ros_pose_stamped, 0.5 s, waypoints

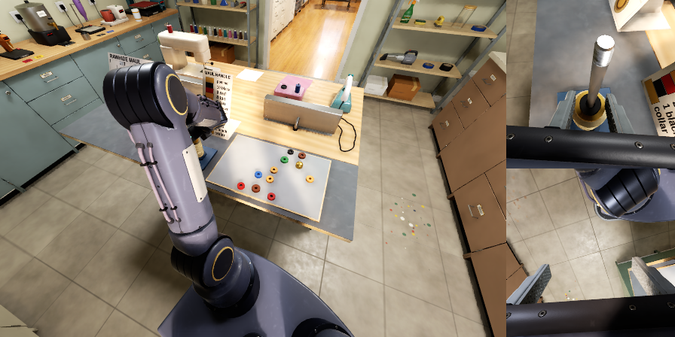R 179 -279 350, 0 0 -100, 0 100 0, 110. L 369 591 138, -2 71 -71, 100 3 0, 39. Camera 33 44 653, 51 36 -78, 57 -82 0
right_pose: {position: {x: 0.1787, y: -0.2789, z: 0.3498}, orientation: {x: 0.000, y: -1.000, z: 0.000, w: 0.001}}
right_gripper: {position: 0.1100}
left_pose: {position: {x: 0.3691, y: 0.5909, z: 0.1378}, orientation: {x: -0.644, y: -0.662, z: -0.267, w: 0.274}}
left_gripper: {position: 0.0394}

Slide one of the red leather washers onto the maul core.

right_pose: {position: {x: 0.1788, y: -0.2788, z: 0.3499}, orientation: {x: 0.000, y: -1.000, z: 0.000, w: 0.001}}
left_pose: {position: {x: 0.3685, y: 0.5407, z: 0.1357}, orientation: {x: -0.650, y: -0.657, z: -0.269, w: 0.272}}
